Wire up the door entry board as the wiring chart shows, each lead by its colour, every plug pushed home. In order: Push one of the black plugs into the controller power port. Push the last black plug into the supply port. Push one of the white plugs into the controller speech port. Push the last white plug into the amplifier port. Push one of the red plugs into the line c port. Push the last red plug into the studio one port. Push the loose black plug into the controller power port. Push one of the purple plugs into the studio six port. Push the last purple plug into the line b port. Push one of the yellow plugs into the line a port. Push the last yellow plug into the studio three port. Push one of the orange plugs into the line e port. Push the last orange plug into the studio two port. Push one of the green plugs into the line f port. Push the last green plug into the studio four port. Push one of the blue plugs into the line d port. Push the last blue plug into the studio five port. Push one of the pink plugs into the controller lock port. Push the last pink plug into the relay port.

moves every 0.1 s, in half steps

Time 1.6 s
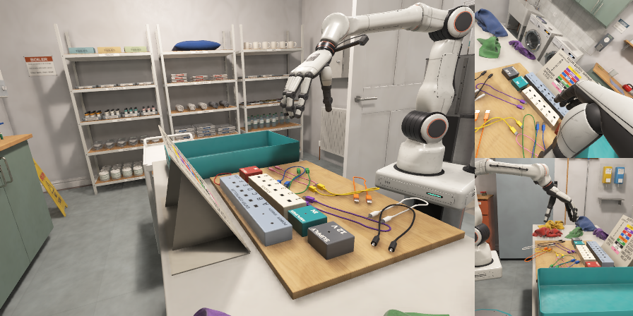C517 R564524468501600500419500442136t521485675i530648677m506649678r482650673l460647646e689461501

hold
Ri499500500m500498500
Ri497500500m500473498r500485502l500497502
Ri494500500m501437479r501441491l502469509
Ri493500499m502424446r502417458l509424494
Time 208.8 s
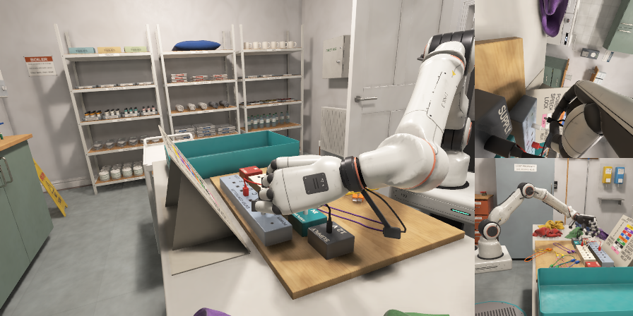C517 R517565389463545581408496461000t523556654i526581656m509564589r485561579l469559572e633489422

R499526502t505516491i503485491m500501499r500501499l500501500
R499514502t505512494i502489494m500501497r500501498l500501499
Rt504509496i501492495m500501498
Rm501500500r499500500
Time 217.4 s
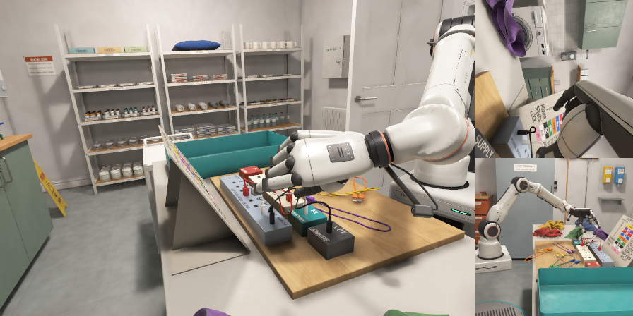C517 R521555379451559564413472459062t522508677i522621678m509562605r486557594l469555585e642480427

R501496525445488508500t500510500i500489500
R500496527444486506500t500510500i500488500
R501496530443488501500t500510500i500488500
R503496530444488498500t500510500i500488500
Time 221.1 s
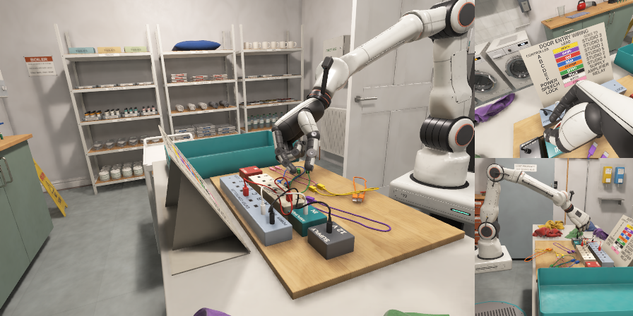C517 R538548401505572431407529524005t521547677i522585678m509562605r486557594l469556585e662462466

R514496515507524469500
R512498514511528470500
R512500514515532473500
R512500516518536474500
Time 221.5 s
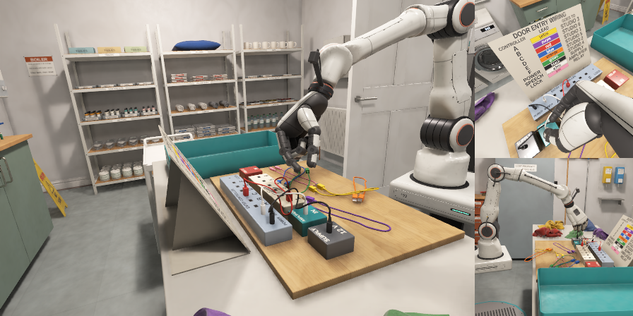C517 R541548404505575435421544544005t521547677i522585678m509562605r486557594l469556585e662462465

R512502514520540477500
R512504514521544479500
R514506515522546484500
R515506513525548487500
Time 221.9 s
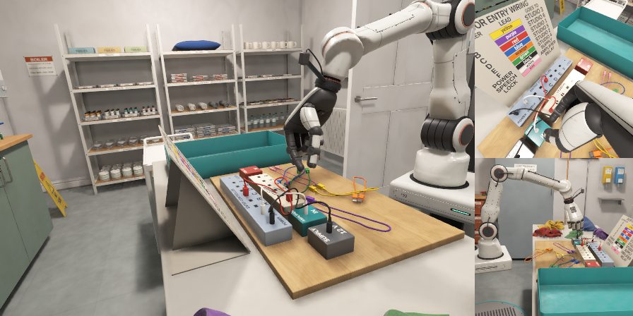C517 R543550410495585448453544576005t521547677i522585678m509562606r486557594l469556585e659463462

R515508511524550489500
R514510510525550493500
R515514511526550497500
R516516509525552499500
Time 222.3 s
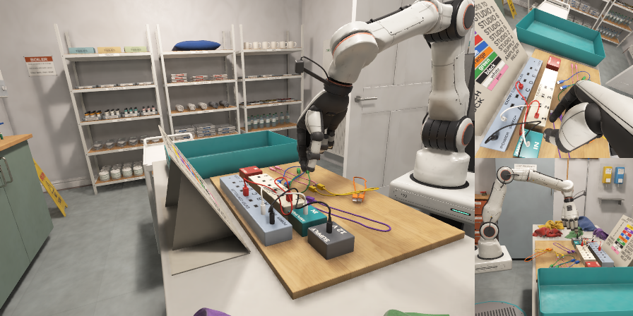C517 R546552413483593466485532594006t521547677i522585678m509562606r486557594l469556585e653465456

R517518507527552502500
R517520507526550504500
R519522508527550508500
R519522508528550511500
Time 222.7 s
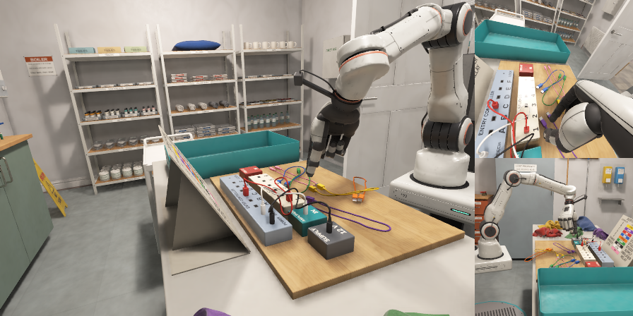C517 R549556417470595497527511596006t521547677i522585678m509562606r486557594l469556585e646470447

R519526506529550513500
R519528506529548515500
R519530508528546519500
R517534505526544518500
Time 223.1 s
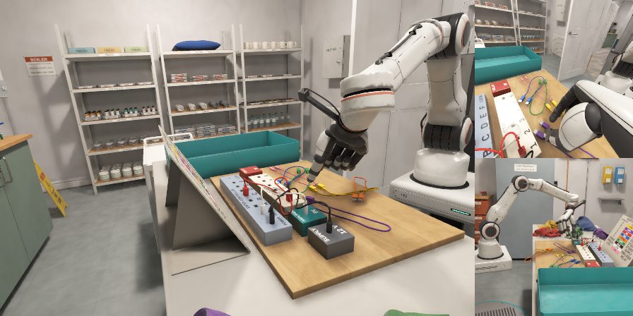C517 R553562420463588529560498580006t521547677i522585678m509562606r486557594l469556585e637478437

R513538506522536517500
R510542507519528514500
R506544508514518510500
R502544507508510507500
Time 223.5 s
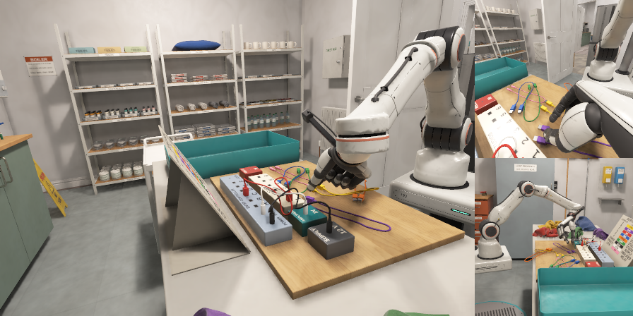C517 R554571422462579547574495567006t521547677i522585678m509562606r486557594l469556585e630486430

R500534506503506503500
R501522504
R501510504
hold
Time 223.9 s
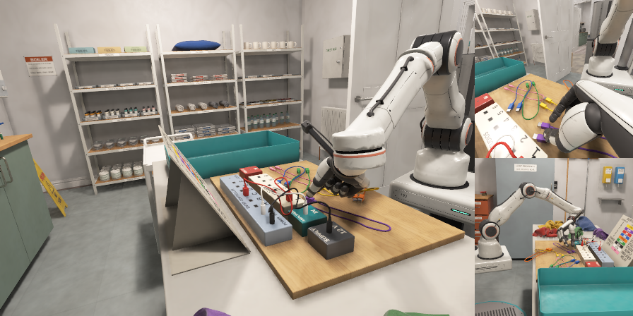C517 R554575423462579549575495565006t521547677i522585678m509562606r486557594l469556585e628488428

hold
hold
R501506511
R502514521498502499500
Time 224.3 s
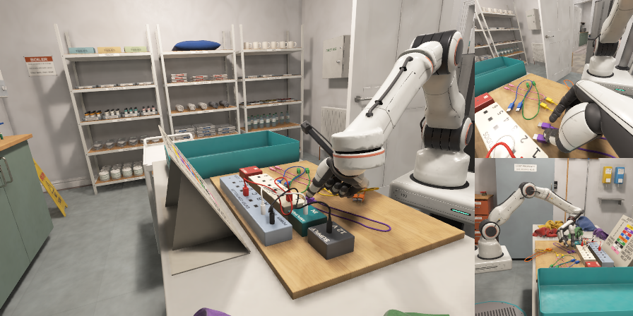C517 R554576425463579549575495566006t521547677i522585678m509562606r486557594l469556585e628488429

R503520530498506501500
R501520530
R502520521500502500500
R501518511498502499500
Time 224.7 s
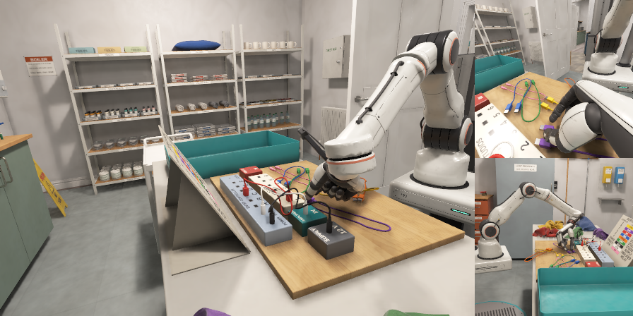C517 R555581430463579549577496563005t522547677i522585678m509562606r486557594l469556585e627488431

R501516504
R498514501500500500500t499499500
R499510498
R499506498
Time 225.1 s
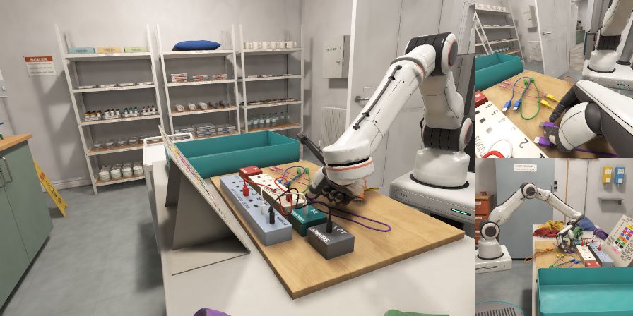C517 R554584429463579549578497563002t523550676i522585678m509562606r486557594l469556585e626489430

R498504499t497495501
hold
Rt497495501
Rt498502501i500496500
hold
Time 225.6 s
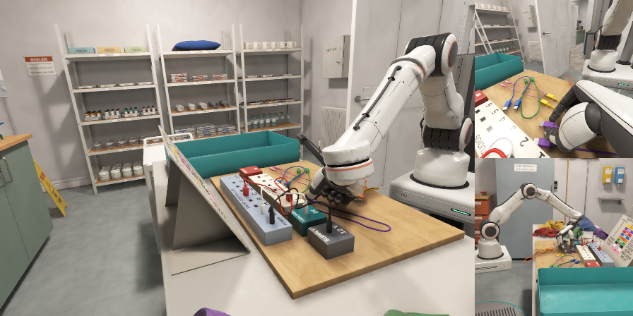C517 R554584429463579549577497563001t523551676i522584678m509562605r486557594l469556585e626489430

Rt499503500i501495500
Rt499502499i501496499r500500499
Rt500509497i502489496m500500496r500500496l501500497
Rt500516494i502483493m500499495l501501496
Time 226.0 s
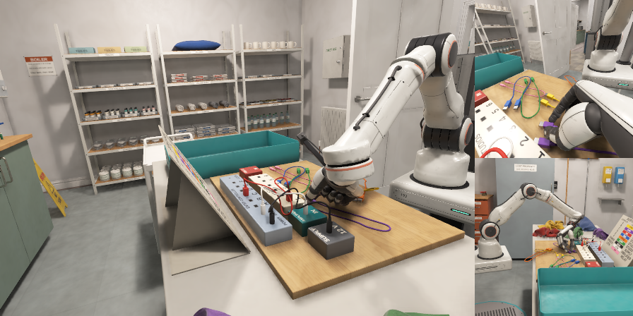C517 R554584429463579549577497563000t523551676i523582678m509562604r486557592l470556584e626489430

R501496502t500518494i502483494m500500495r500500496
R501488502m500500495r500500496l501501496
R501476502t500515495i502486495m500500496r500500496
R501468502t500509497i501491497m500500496r500501496l501501497
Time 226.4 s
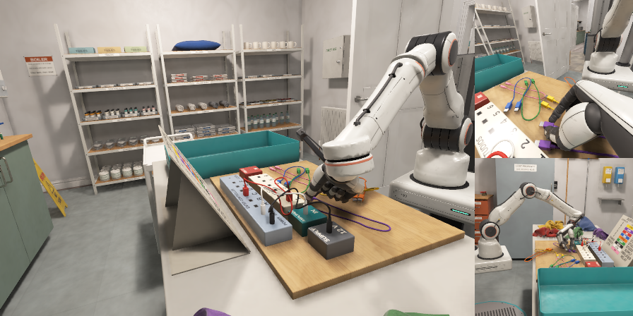C517 R554582429464579549577496563000t522552676i523581678m509562598r486557587l470557578e626488430

R499468502t500507498i501493498m500500496r500501496l500501497
R499474502m500500496r500501496l500501497
R501484502m500500496r499501496l500501497
Rm500500496l500501497
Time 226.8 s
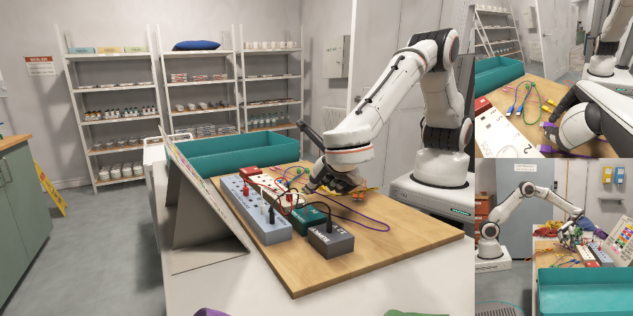C517 R554576429464579549577497563000t522551676i523582678m509562593r486558582l470558575e628487432

Rm500501497r499502498
Rt501508498m500501497
hold
Rm500501499r500502499
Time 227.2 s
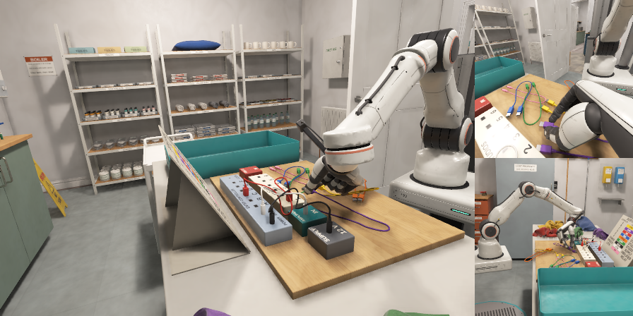C517 R554576429464579549577496563000t522551676i522582678m509564589r486560580l469559573e628487431

hold
hold
R499500502
hold
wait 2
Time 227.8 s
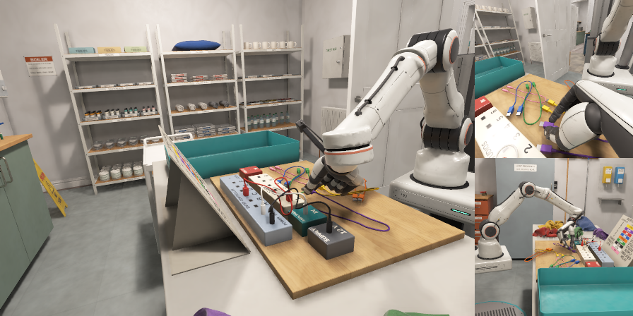C517 R554576429464579549578496563001t522551676i522582678m509564589r486561580l469559572e628487431

R506482502496502499500
R508466500492506500500
R513450500487510500500t501509497
R518440497481512500500t501508498i501493498
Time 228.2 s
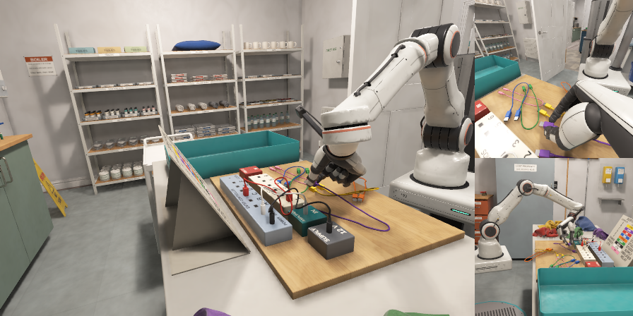C517 R555570429466582546580500560000t522551676i522582678m509564589r486561580l469559572e630483434

R525428495473518500500t501509497i501492497
R531418493466522500500
R538410491460524500500t501510497i502490497
R541406488456526499500t501512496i502488496
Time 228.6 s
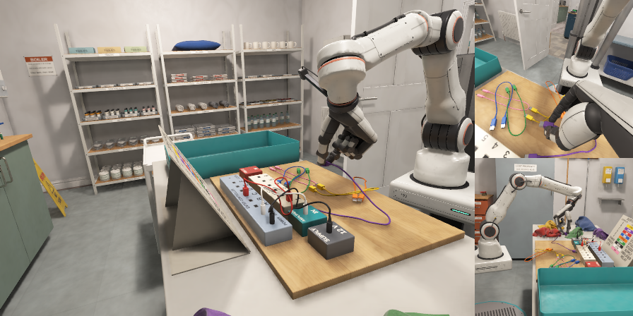C517 R564551425471592526589516543000t523552676i523582678m509564589r486561580l469559572e638474444

R543404488456526499500t501514496i502486496
R543404488454526499500t501516495i502484495
R546404487454524499500t502517494i503483494
R548402487454524499500
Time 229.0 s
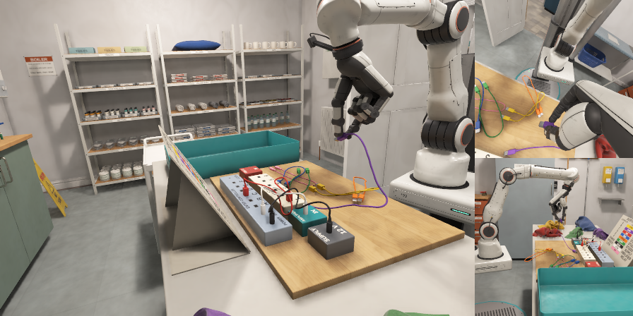C517 R573530420474596499595526518000t523552676i523582678m509564589r486561580l469559572e649466456

R548402487455524497500
R548400487453522496500
R548400486454522494500
R550402486456520495500
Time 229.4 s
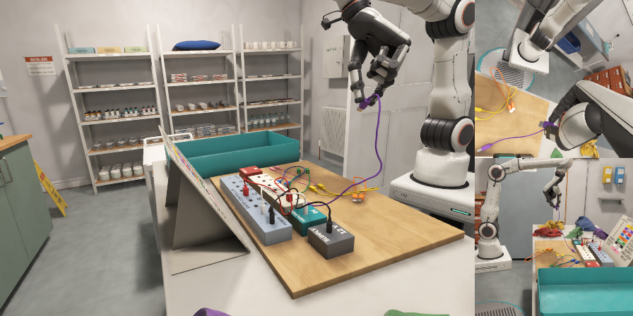C517 R584508415474592471596525492000t523552676i523582678m509564589r486561580l469559572e661462465

R549402484456518495500
R546408485456518493500
R542420486459516490500
R537432488464514489500
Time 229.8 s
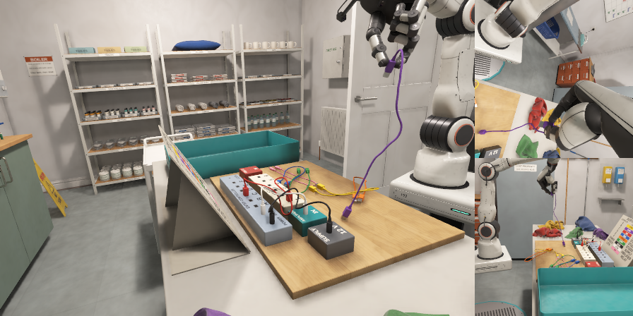C517 R593490411473582449595516475000t523552676i523582678m509564589r486561580l469559572e673461469

R524462491471514485500
R508494494478514483500
R489532496486514479500
R475560501490514478500
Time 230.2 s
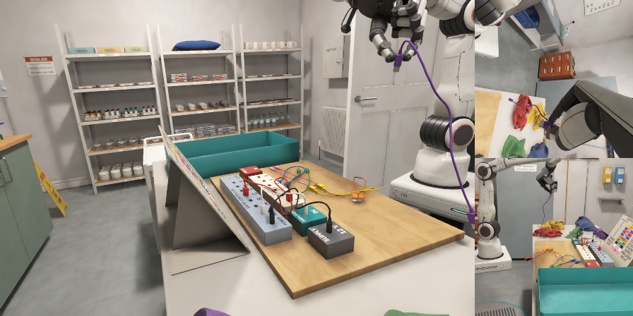C517 R594489409477576439592497462000t523552676i523582678m509564589r486561580l469559572e676461470

R457580504493514481500
R446586506494516486500
R433584509494518494500
R423578512493520502500
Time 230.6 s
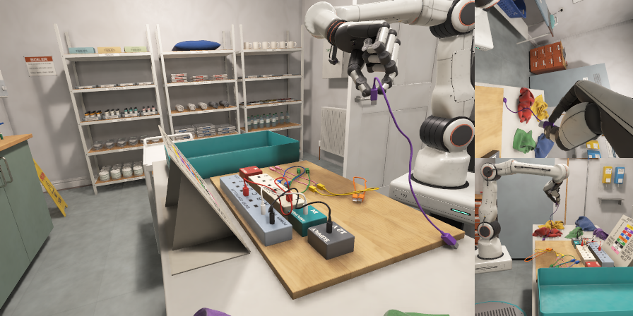C517 R581507410477575438586486451000t523552676i523582678m509564589r486561580l469559572e669461470

R414572513491522508500
R405568515490524512500
R403566516490526514500
R403566516491528514500
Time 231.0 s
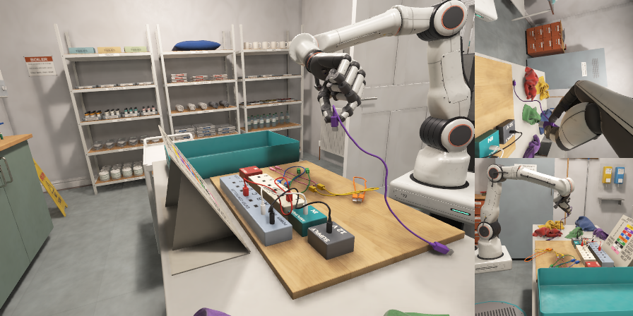C517 R559522413462568438577487438000t523552676i523582678m509564589r486561580l469559572e658463470

R402568514493530517500
R402568514493530517500
R404566514493530515500
R404566514496532513500
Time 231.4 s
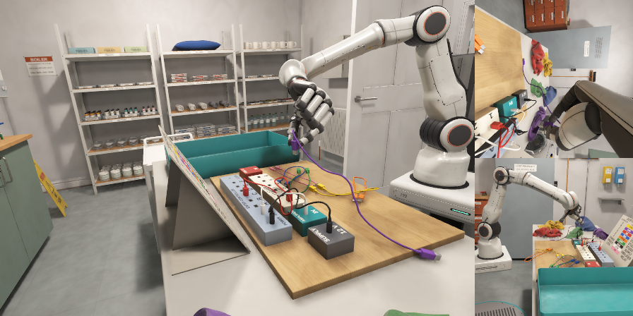C517 R536537415444562445563489423000t523552676i523582678m509564589r486561580l469559572e648466471

R406566513496534511500
R412564513496532511500
R423566512500530508500
R434566511500528506500
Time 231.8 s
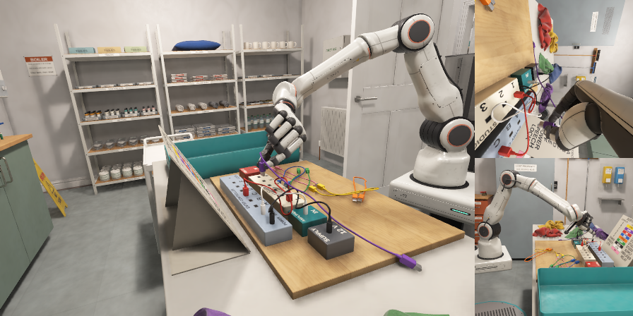C517 R516552418431559457545489412000t523552676i523582678m509564589r486561580l469559572e637470472

R453558509501522504500
R470552508501516504500
R484544504501510502500
R493536502501506502500
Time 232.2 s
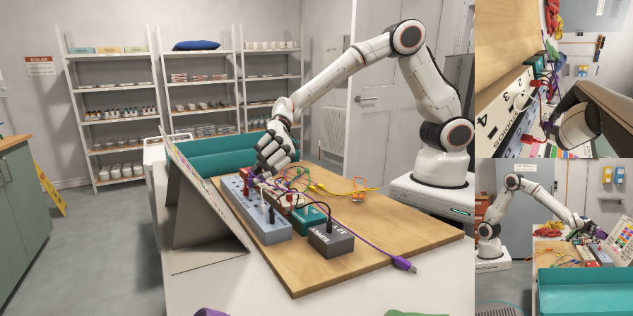C517 R509563420427558465536490407000t523552676i523582678m509564589r486561580l469559572e631473471

R498526501
R502516501t501511497i501488496
Rt501506499i501493498l500500499
hold
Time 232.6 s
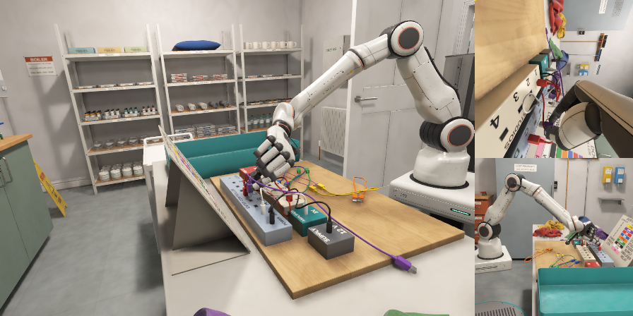C517 R509566420426558466535490407000t523551676i523582678m509564589r486561579l469559572e630474471

Rt499508498i501492498
hold
hold
hold
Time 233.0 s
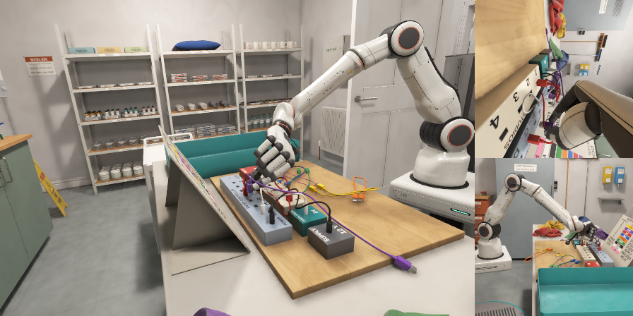C517 R509566420426558466536490407000t522552676i522582678m509564589r486561579l469559572e630474471

R501500498502500499500
R501502498504500495500
R502506499506500495500
R502506499506500495500
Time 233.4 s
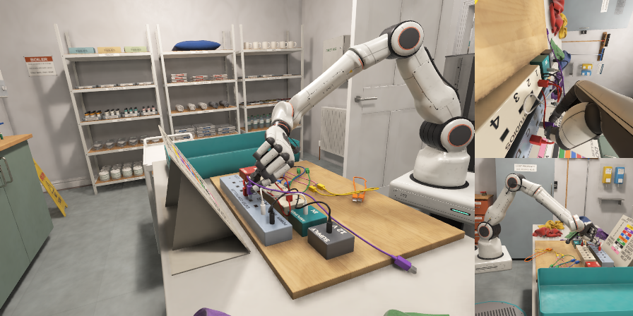C517 R509567420427560467535492407000t522552676i522582678m509564589r486561579l469559572e629474471

R501504498
R500506500
R501508502
R504506501
